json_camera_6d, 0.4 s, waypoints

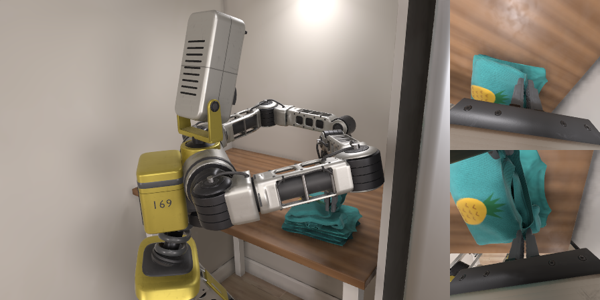R 318 171 1087, 7 94 33, 87 10 -48, 6. L 381 124 1194, 6 95 31, 87 10 -48, 7. Base. Camera 1424, -6 -95 -31
{"right": {"position": [0.318, 0.171, 1.087], "rotation": [0.484, -0.320, 0.815, 0.872, 0.099, -0.479], "gripper": 0.006}, "left": {"position": [0.381, 0.124, 1.194], "rotation": [0.482, -0.298, 0.824, 0.874, 0.097, -0.477], "gripper": 0.007}, "base": [0.000, 0.000, 0.000]}

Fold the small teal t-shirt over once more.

{"right": {"position": [0.316, 0.152, 1.081], "rotation": [0.483, -0.320, 0.815, 0.873, 0.107, -0.476], "gripper": 0.005}, "left": {"position": [0.380, 0.105, 1.187], "rotation": [0.483, -0.300, 0.823, 0.873, 0.094, -0.478], "gripper": 0.007}, "base": [0.000, 0.000, 0.000]}
